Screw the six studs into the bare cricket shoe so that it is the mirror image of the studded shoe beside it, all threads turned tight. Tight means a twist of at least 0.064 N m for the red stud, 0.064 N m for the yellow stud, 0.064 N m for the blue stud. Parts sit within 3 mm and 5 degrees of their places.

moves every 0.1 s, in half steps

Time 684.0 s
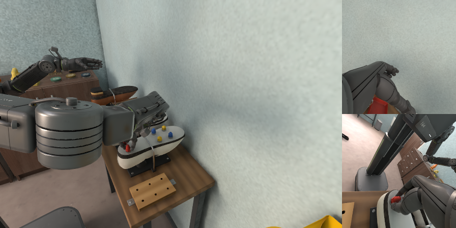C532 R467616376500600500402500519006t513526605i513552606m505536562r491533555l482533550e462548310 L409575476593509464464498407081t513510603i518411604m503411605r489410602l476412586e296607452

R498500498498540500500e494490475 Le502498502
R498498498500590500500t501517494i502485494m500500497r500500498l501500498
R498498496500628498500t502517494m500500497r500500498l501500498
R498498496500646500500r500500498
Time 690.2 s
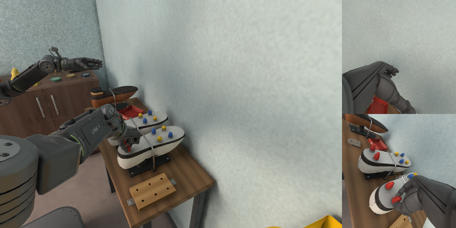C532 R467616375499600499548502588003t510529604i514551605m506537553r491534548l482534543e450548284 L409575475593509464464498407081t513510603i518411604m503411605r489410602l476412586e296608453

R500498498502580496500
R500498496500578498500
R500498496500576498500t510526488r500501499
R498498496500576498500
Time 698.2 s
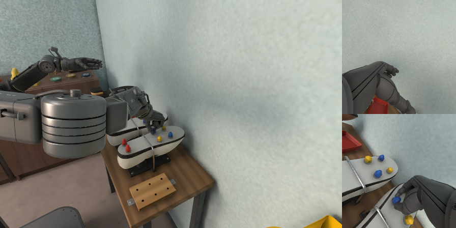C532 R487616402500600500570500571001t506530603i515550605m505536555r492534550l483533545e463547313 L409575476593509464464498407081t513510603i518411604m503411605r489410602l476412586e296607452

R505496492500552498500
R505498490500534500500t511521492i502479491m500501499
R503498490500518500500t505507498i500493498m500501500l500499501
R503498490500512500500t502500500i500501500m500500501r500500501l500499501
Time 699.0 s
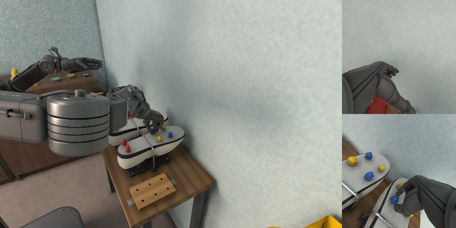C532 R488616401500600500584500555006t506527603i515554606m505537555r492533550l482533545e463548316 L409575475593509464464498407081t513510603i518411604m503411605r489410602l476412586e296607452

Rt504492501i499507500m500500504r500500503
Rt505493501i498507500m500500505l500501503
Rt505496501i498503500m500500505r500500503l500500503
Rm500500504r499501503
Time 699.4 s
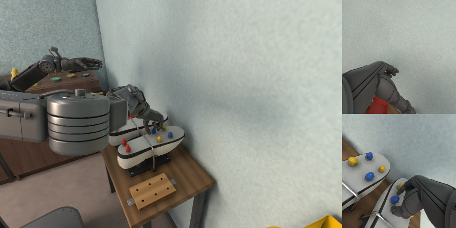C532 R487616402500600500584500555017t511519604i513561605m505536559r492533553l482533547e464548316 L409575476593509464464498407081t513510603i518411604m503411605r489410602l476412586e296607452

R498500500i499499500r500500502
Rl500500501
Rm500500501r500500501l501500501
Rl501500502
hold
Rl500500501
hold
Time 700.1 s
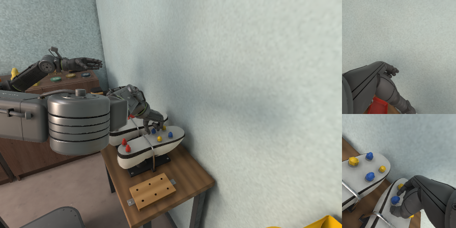C532 R487616402500600500583500555017t512519604i513560605m505536562r492534555l482533550e464548316 L409575476593509464464498407081t513510603i518411604m503411605r489410602l476412586e296607452

R498486498t500495500i500505500
R498464498t500489500i500511500
R499430488505498492500t500489500i500511500e494472471
R500396470513496481500e485464437
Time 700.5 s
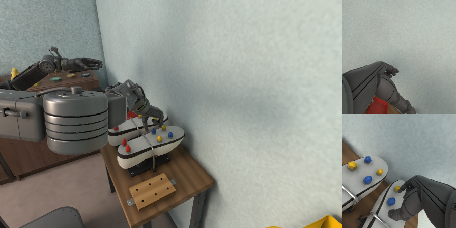C532 R487610401502600501583498555032t512509605i513570606m505536562r492534555l482533550e463546315 L409575476593509464464498407081t513510603i518411604m503411605r489410602l476412586e296607452

R505382440523494468500
R509386408529494458500
R512408399527494460500
R511432409522496470500
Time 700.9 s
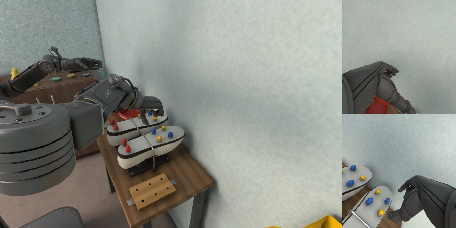C532 R490593389522596516578473556035t512507604i513572605m505536562r492534555l482533550e457544296 L409575475593509464464498407081t513510603i518411604m503411605r489410602l476412586e296608453

R507458436513498481500
R505476466
R501490486
hold
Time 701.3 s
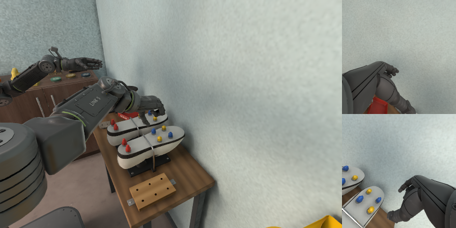C532 R491589383527594520576466555035t512507604i513572605m505536562r492534555l482533550e452546286 L409575475593509464464498407081t513510603i518411604m503411605r489410602l476412586e297608453

hold
hold
hold
hold
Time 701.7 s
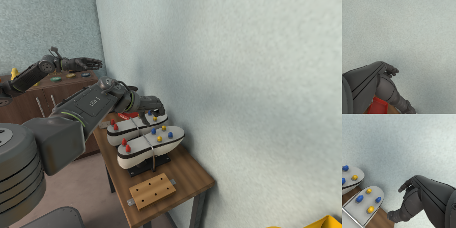C532 R491589383527594520576466555035t512507604i513572605m505536562r492534555l482533550e452546286 L409575475593509464464498407081t513510603i518411604m503411605r489410602l476412586e297608453

hold
hold
hold
hold
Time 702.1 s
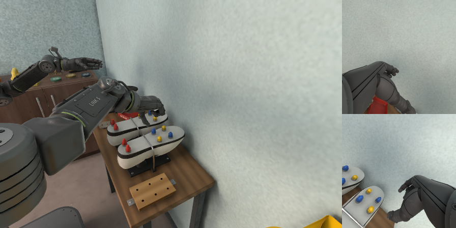C532 R491589383527594520576466555035t512507604i513572605m505536562r492534555l482533550e452546286 L409575475593509464464498407081t513510603i518411604m503411605r489410602l476412586e297608453

done
